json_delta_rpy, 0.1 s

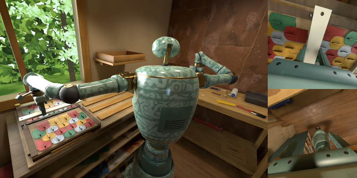R 337 -431 240, 0 1 -100, -86 -50 -1, 110. L 111 758 104, -2 0 -100, 81 58 -1, 39. Base. Camera -611 336 567, 90 -19 -40, -18 -98 6

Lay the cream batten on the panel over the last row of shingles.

{"left": {"position": {"x": -5.0, "y": -4.8, "z": 0.1}, "grip": 0.00}}
